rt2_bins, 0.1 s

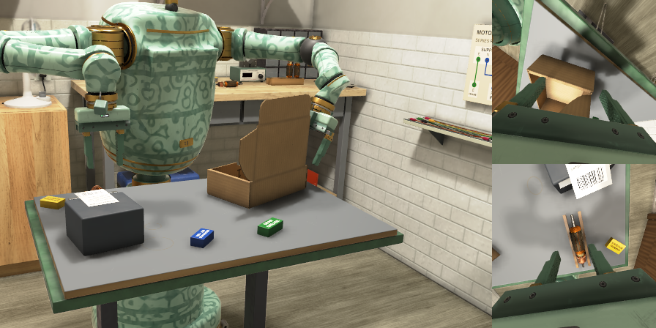R 295 -414 125, 4 -1 -100, -44 -90 -1, 54. L 526 43 102, -17 -41 -90, 98 -9 -15, 103. Base. Camera 1217 -1135 453, -57 77 -27, 80 60 4

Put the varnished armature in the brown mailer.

0 127 127 125 128 128 128 130 128 128 128 128 128 128 16 128 128 128
